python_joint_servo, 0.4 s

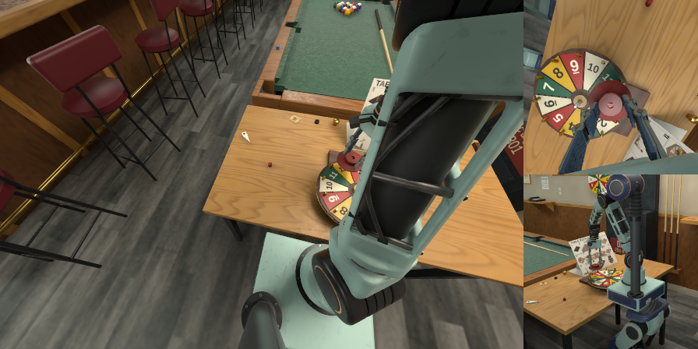R joints -34 20 -53 118 21 51 22, 425 -77 170, 1 0 -100, 78 62 1, 50. Torso joints 340. Base. Camera -14 151 660, 50 12 -86, 24 -97 0
arm.servo_j([-0.600, 0.349, -0.918, 2.067, 0.361, 0.882, 0.380])
arm.gripper.move(0.050)
torso.move(0.340)
base.move(0.000, 0.000, 0.000)

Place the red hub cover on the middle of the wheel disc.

arm.servo_j([-0.543, 0.194, -0.982, 2.228, 0.215, 0.810, 0.199])
arm.gripper.move(0.037)
